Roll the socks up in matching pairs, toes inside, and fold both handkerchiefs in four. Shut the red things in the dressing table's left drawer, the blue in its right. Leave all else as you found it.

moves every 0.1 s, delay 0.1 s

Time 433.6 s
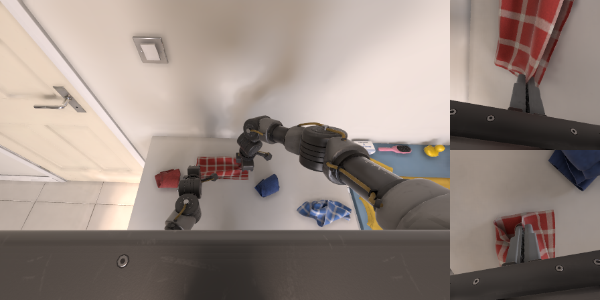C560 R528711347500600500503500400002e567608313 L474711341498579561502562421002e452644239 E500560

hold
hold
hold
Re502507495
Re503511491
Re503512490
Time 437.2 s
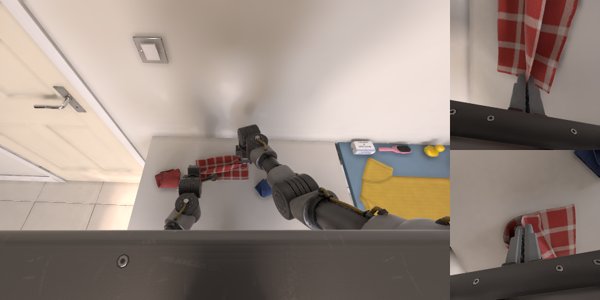C560 R528712356500600500500500400002e552629288 L473712342498579561500562421002e451644240 E500560

hold
hold
hold
R500500498500500500510
R500500496500500500518
R501500495
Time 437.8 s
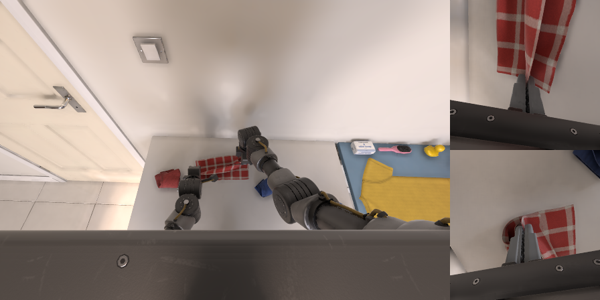C560 R528712355500600500499500400007e552630286 L473712341498579561500561421002e451644240 E500560

R500500494500500500514
R499500494
R499500496
R499500498
R500500499
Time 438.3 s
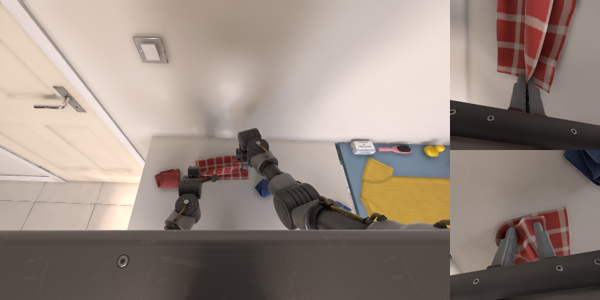C560 R528712353500600500499500400028e553632283 L473712342498579561500561421002e451644240 E500560

hold
hold
R500497499
R499493498
R499488497
R500485497
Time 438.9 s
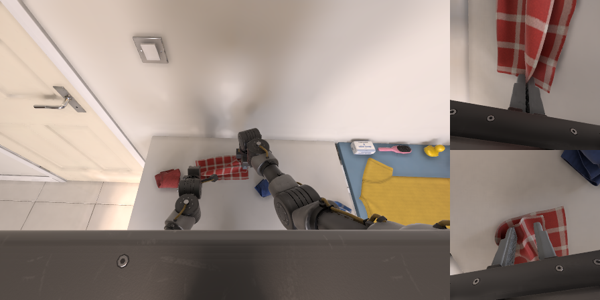C560 R528710352500600500499500400028e553633281 L473712341498579561500561421002e451644240 E500560

R500484498
R500485498
R500485498
R501484498
R500487498
